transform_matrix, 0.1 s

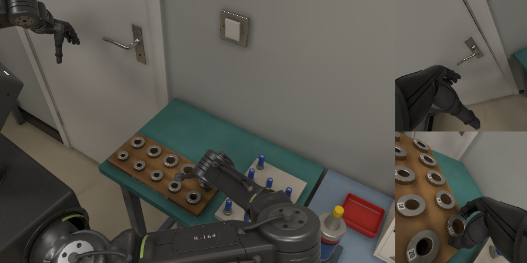R 480 -137 28, 0 0 -100, 82 57 0, 44, tips 12 10 105, 20 66 105, 5 66 105, -9 36 47, -18 36 42. L 461 350 266, -1 0 -100, -92 -40 1, 81, tips 13 10 103, 18 -89 104, 3 -90 105, -11 -90 102, -24 -88 86. Base. Camera -6 -483 846, 55 43 -72, 61 -79 0
right matrix: -0.567 0.824 0.004 0.480 0.824 0.567 -0.004 -0.137 -0.006 0.001 -1.000 0.028; gripper: 0.044; thumb: 0.012 0.010 0.105; index: 0.020 0.066 0.105; middle: 0.005 0.066 0.105; ring: -0.009 0.036 0.047; little: -0.018 0.036 0.042
left matrix: 0.396 -0.918 -0.008 0.461 -0.918 -0.396 -0.005 0.350 0.002 0.009 -1.000 0.266; gripper: 0.081; thumb: 0.013 0.010 0.103; index: 0.018 -0.089 0.104; middle: 0.003 -0.090 0.105; ring: -0.011 -0.090 0.102; little: -0.024 -0.088 0.086
base: 0.000 0.000 0.000

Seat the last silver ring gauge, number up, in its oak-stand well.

right matrix: -0.548 0.836 0.003 0.480 0.836 0.548 -0.005 -0.137 -0.006 0.000 -1.000 0.028; gripper: 0.043; thumb: 0.012 0.009 0.105; ring: -0.009 0.036 0.046
left matrix: 0.396 -0.918 -0.008 0.461 -0.918 -0.396 -0.004 0.350 0.001 0.009 -1.000 0.266
base: 0.000 0.000 -0.001
